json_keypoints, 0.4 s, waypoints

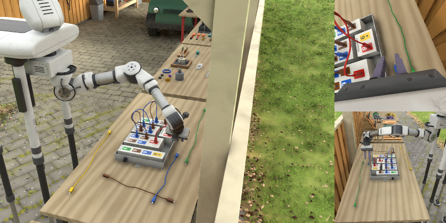R 839 51 97, -3 59 -80, 99 -6 -8, 26. Base. Camera 1152 -1315 1026, -24 84 -48, 96 28 2
{"arm": {"points": [842.0, -19.8, 193.2, 815.8, 52.9, 98.6, 861.3, 50.0, 94.9]}, "base": [0.0, 0.0, 0.000]}

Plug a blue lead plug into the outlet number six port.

{"arm": {"points": [841.1, -76.4, 141.0, 814.7, 9.3, 58.1, 860.2, 7.0, 53.8]}, "base": [0.0, 0.1, 0.000]}
